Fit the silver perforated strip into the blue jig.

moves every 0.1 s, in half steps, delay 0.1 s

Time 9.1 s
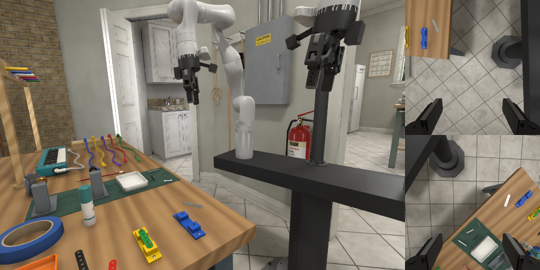C511 R493510423508599489485491402085e527415497 L567503363488599504575507566085e653414379

hold
R499504494500504500500
R500512487501510498500
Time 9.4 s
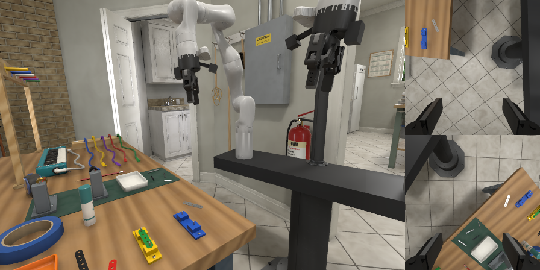C511 R493510423508599489484491402085e527415497 L567503363488599504575507566085e653414379

R500522474501520496500
R501532460499532494460
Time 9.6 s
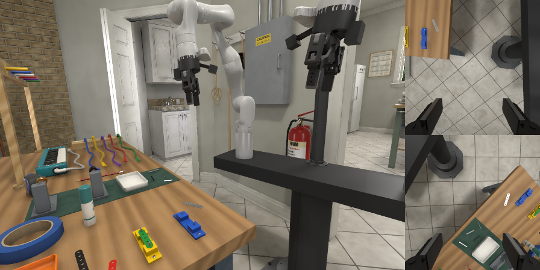C511 R493511421508599489479491403085e526415496 L567503363488599504575507566085e653414379

R501540453498544493460e487510465
R501544453499552492460e502508456
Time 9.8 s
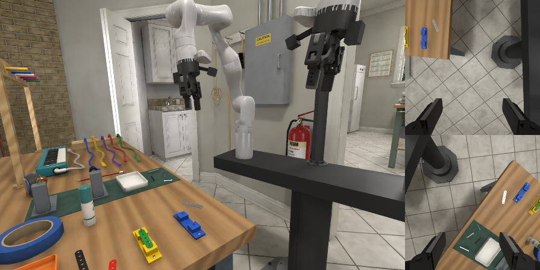C511 R493515416509599488465492407071e523416493 L567503363488599504575507566085e653414379

R499540456497554490472e508506458
R499538459496554492500
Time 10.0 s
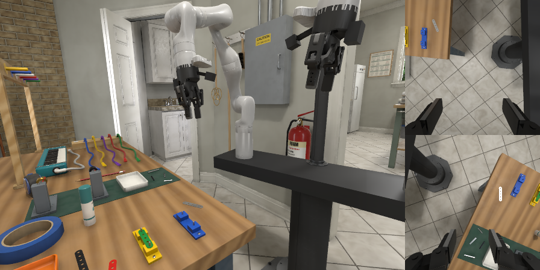C511 R493520411510598486446493416042e523417488 L567503363488599504575507566085e653414379

R498536463495554493500
R502536466495554493500
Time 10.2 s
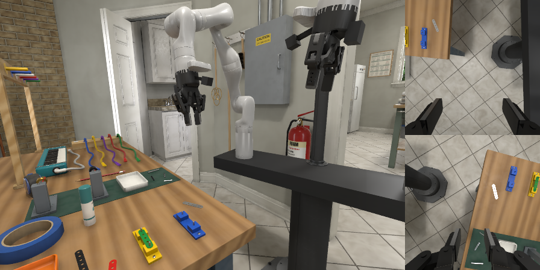C511 R493524406510598482430494429036e523418484 L567503363488599504575507566085e653414379

R500536467492554494500
R500536467492554494500
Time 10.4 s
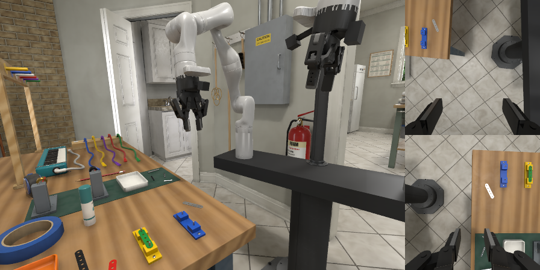C511 R493528402509597479417496445036e523419482 L567503363488599504575507566085e653414379

R499536469491554495500
R501536470491554495500e520500480
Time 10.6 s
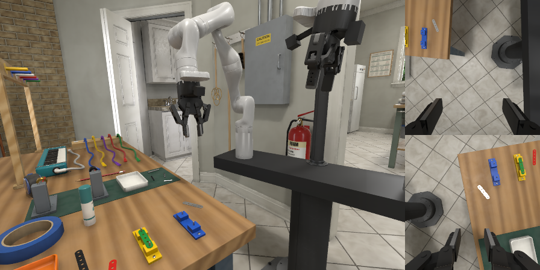C511 R493533399506597475407497464036e523419480 L567503363488599504575507566085e653414379

R499536472490552497500
R499536472491550498500e527502473
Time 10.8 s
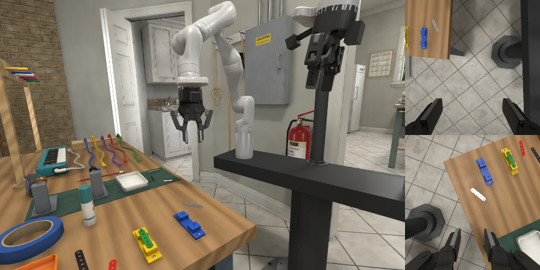C511 R493538394501595470401498488036e526420476 L567503363488599504575507566085e653414379

R498540473491550498500e536504460
R499546469490552500500e548508446
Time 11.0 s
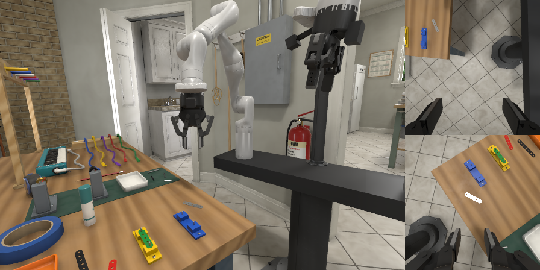C511 R493541392498595468400499503036e527420474 L567503363488599504575507566085e653414379

R499556466492554501500e556516432
R500558464492546501500e547524430
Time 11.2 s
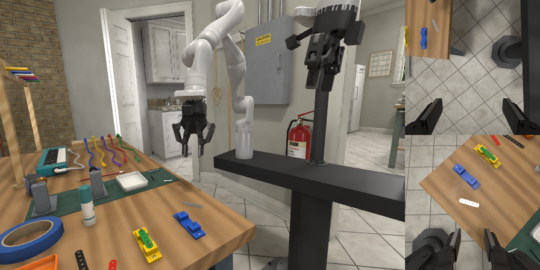C511 R492547389492594466403500523036e532421468 L567503363488599504575507566085e653414379

R499560469493536502500e531528435
R497550478495522503500
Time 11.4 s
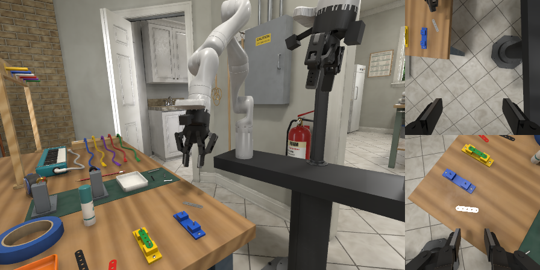C511 R492553385486593465408501538036e536424460 L567503363488599504575507566085e653414379

R501534483498510503500 L500500500
R499516492
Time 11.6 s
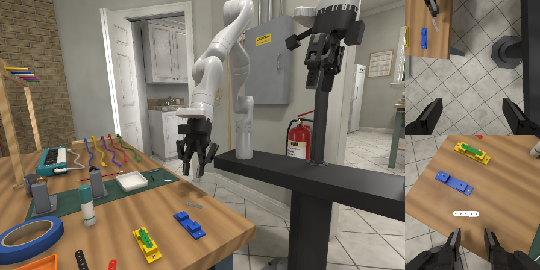C511 R492558382483592465410500545036e538427455 L567503363488599504575507566085e653414379

hold
hold
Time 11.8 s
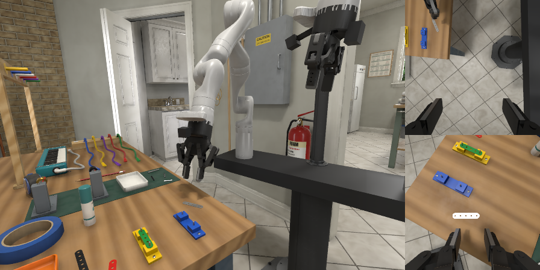C511 R492560382482592465411500545036e538428453 L567503363488599504575507566085e653414379

hold
R497504490
R497512478
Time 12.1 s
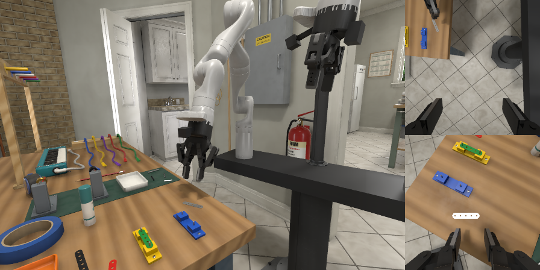C511 R492560382482592465411500545036e538428453 L567503363488599504575507566085e653414379

R494526462
R491536453
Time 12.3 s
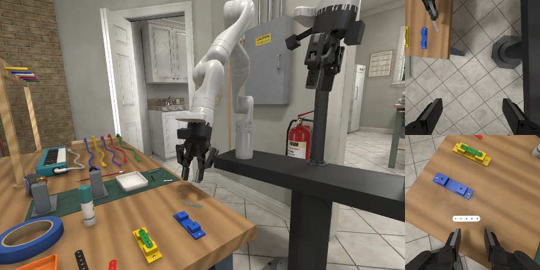C511 R491561380482592465411500545036e537429451 L567503363488599504575507566085e653414379

R492546455
R496546463
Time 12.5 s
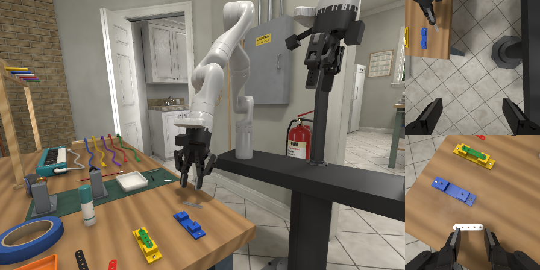C511 R490565374482592465411500545036e536433445 L567503363488599504575507566085e653414379

R494538478
R496526489
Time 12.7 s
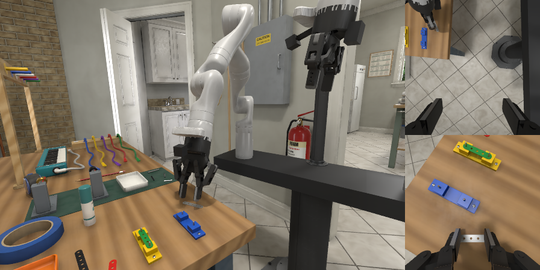C511 R490571369482592465411500545036e534439439 L567503363488599504575507566085e653414379

R498518496
R501514498
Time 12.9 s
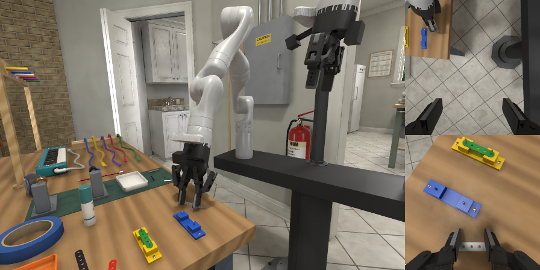C511 R489573369482592465411500545036e533440438 L567503363488599504575507566085e653414379

R502512507
R506512512501498498500
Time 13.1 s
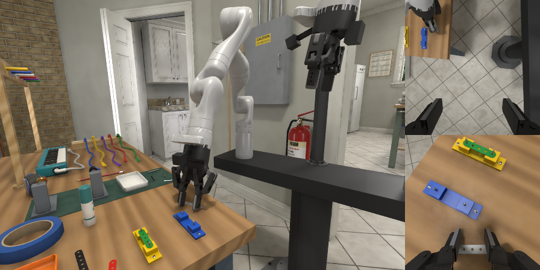C511 R489573368482592465411500545036e533440438 L567503364488599504575507566085e653414379

R508514516503488500500
R511514519503476500500
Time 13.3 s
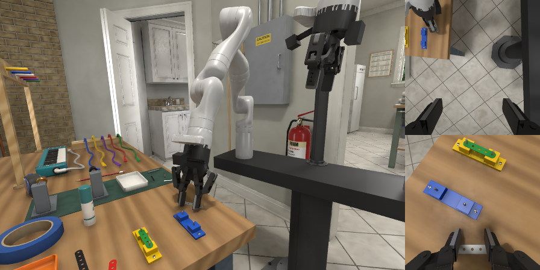C511 R490573369482592464410500545036e532439439 L567503363488599504575507566085e653414379

R513514523504468498500
R511514524504464498500
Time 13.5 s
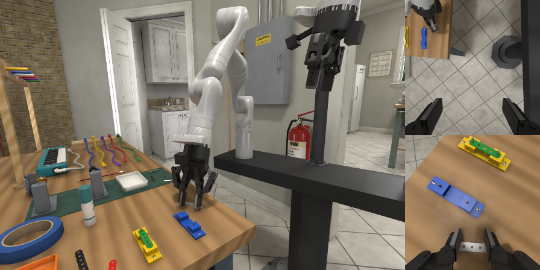C511 R490573369485591463407499537036e528439441 L567503363488599504575507566085e653414379

R511514524504464498500
R510514523504462498500
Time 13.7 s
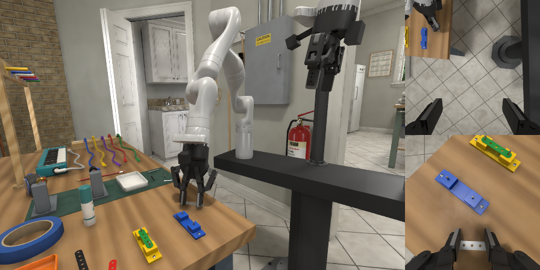C511 R491573371490592461403499524036e522438445 L567503363488599504575507566085e653414379

R510514526501462498500
R507514526501462498500
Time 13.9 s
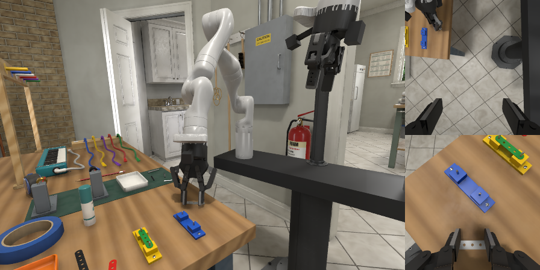C511 R492573372495592461401499511036e516438448 L567503363487599504575507566085e653414379

R505512527504462498500
R503512525504462498500
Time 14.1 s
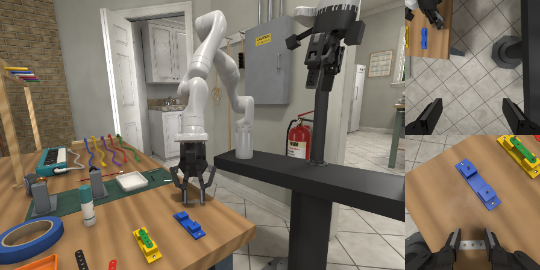C511 R493573374502592460400499493036e507439453 L567503363487599504575507566085e653414379

R503512525503462500500
R501512524503464500500
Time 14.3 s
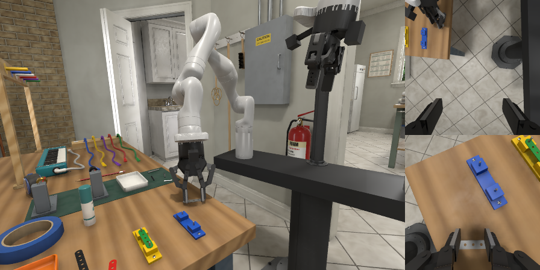C511 R493573376506592462402499483036e505440455 L567503363487599504575507566085e653414380

R500510523503466500500
R496510522501470498500
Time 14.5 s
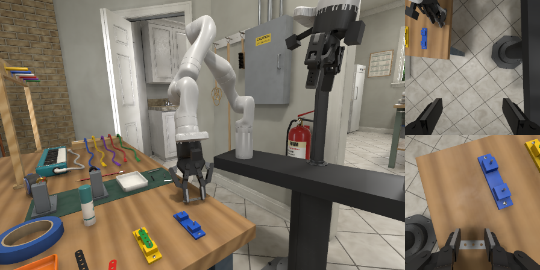C511 R493573377511592463405499469036e501441457 L567503363488599504575507566085e653414380

R496510518501478498500
R497508513503484500500
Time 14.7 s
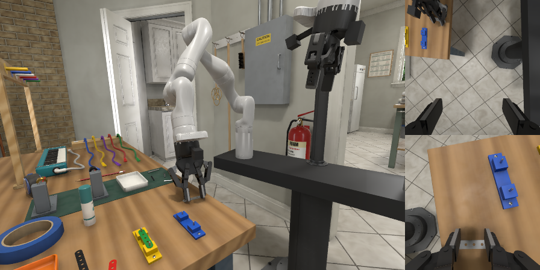C511 R493573379516592465410500457037e496443460 L567503363488599504575507566085e653414379

R501496508
R502482501502500501463
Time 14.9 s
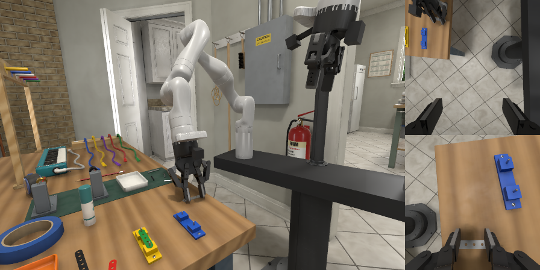C511 R493573380518592466412500453036e495443460 L567503363488599504575507566085e653414379

R500470497499514502500
R499470502497530500500
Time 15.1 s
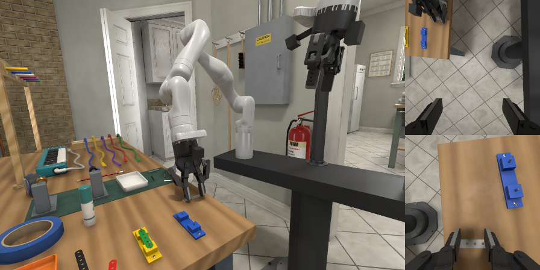C511 R493572380518593467412500453036e496443460 L567503363488599504575507566085e653414379

R499480512498536499500
R497486513497536500500
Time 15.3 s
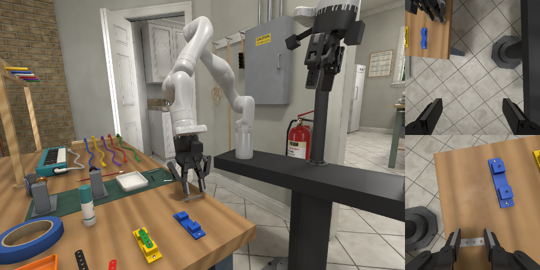C511 R493569380514592464407500463036e500439461 L567503363488599504575507566085e653414379

R495490519497536500500
R497496523497534500500
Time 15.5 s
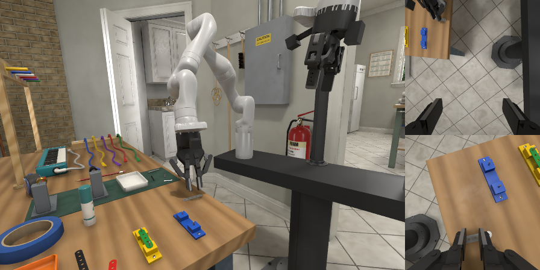C511 R493567381509592462403500477012e503436463 L567503363488599504575507566085e653414379

R494496523499534502500
R498498522500534500500
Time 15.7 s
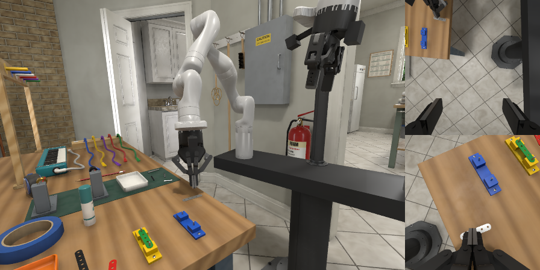C511 R492566384503591459400500493000e509432464 L567503363488599504575507566085e653414379

R498498519497534500500
R498500516499534502500
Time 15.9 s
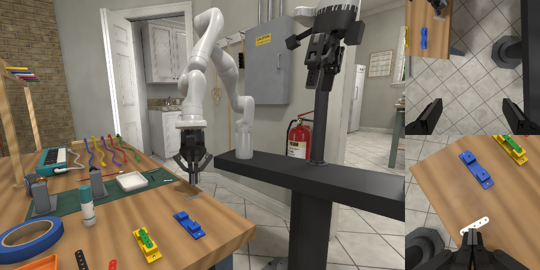C511 R492566387497591459400500506000e513430464 L567503363488599504575507566085e653414379

R497500510499534502500
R501500506499532502500
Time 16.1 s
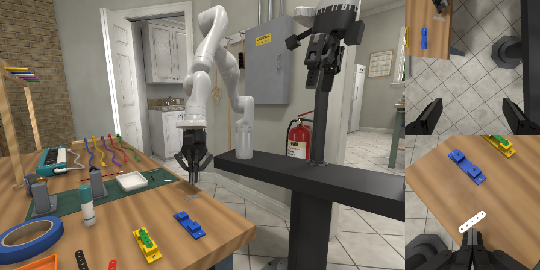C511 R492566388493591459401500516000e515429463 L567503363488599504575507566085e653414379

R499500504500520500500
hold
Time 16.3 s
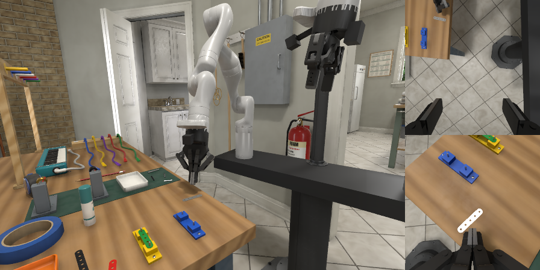C511 R491566389488591460404500528000e520428461 L567503363488599504575507566085e653414379

hold
R501502498
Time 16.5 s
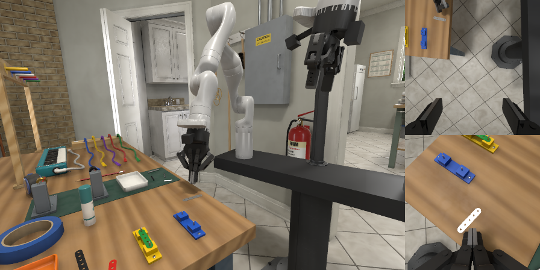C511 R491566389487591460405500531000e522428460 L567503363488599504575507566085e653414379

R500502500
hold
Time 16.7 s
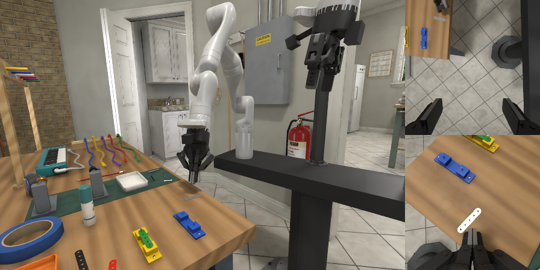C511 R492566389487591460405500531000e522428460 L567503363488599504575507566085e653414379

R498500496500506500500
R495498491499516502500
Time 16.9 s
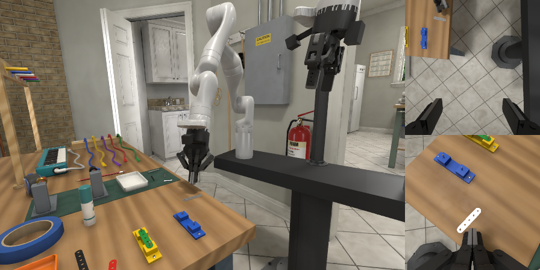C511 R491566389487591460405500531000e522428460 L567503363488599504575507566085e653414379

R490498484497524500500
R484500482497532500500
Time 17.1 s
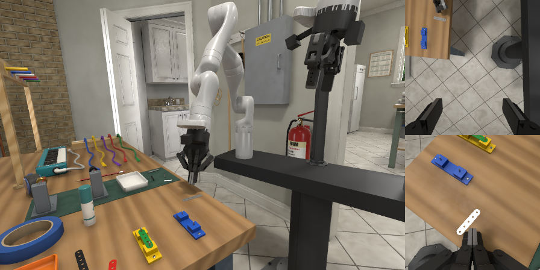C511 R491566388484591460407500536000e524428458 L567503363488599504575507566085e653414379

R483502479499536502500
R487500477499536502500
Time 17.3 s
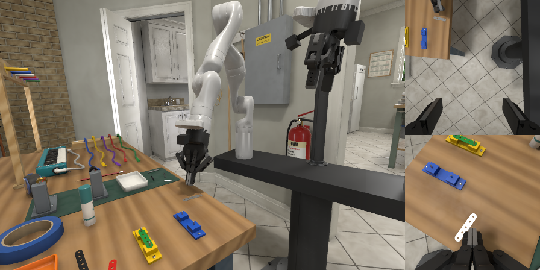C511 R489566386479590462413501550000e533430451 L567503363488599504575507566085e653414379

R484500478498536503500
R485502480500536503500
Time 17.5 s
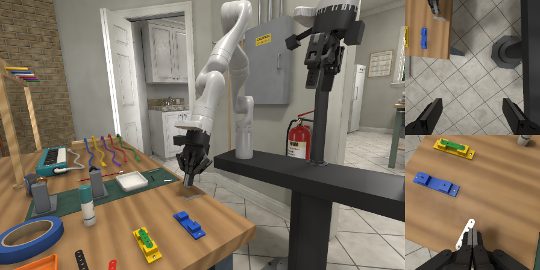C511 R487566384475590464419501559000e537431449 L567503363488599504575507566085e653414379

R486502479500538503500
R485504480499538504500e593548440
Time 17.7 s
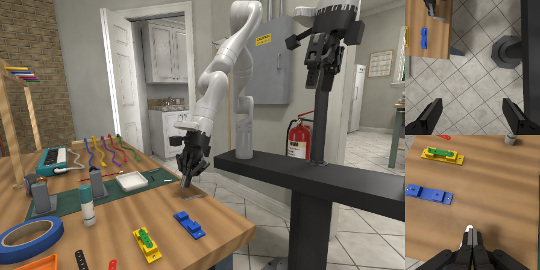C511 R486566381470590468428501569000e545434443 L567503363488599504575507566085e653414379

R488514483499534504500e581556442
R490524484500532503500
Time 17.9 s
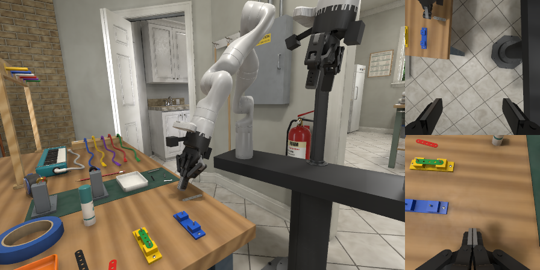C511 R484566379464589472439500579000e554438437 L567503363488599504575507566085e653414379

R493528489500524503500
R497528495
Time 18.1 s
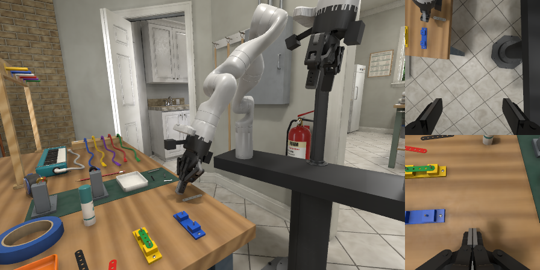C511 R483569378461589476449500586000e561445431 L567503363488599504575507566085e653414379

R498522499499502502500
R497520500
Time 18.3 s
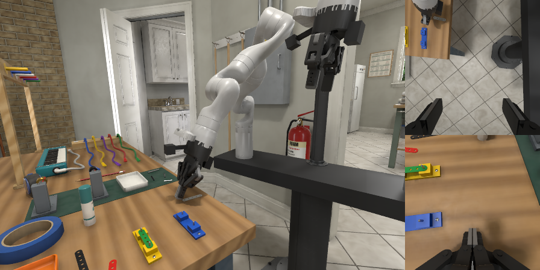C511 R482572377459588478453500588000e564448428 L567503363488599504575507566085e653414379

R503514502
R508512503
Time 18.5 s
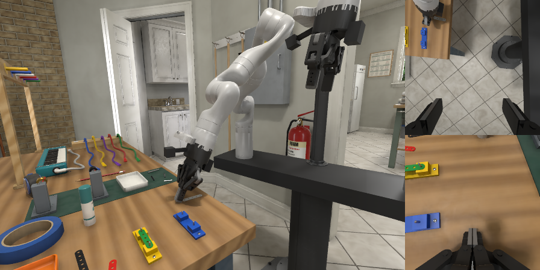C511 R482573377458588478453500588000e563449427 L567503364488599504575507566085e653414379

R515512510
R524514514502500497500
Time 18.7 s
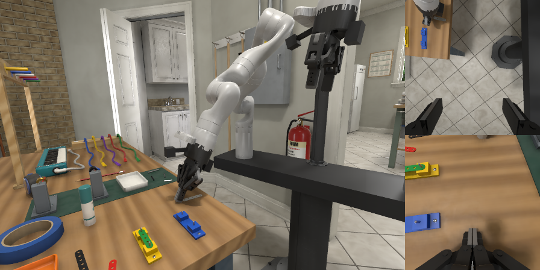C511 R482573377458588477453500588000e563449427 L567503363488599504575507566085e653414379

R534512519
R538512520
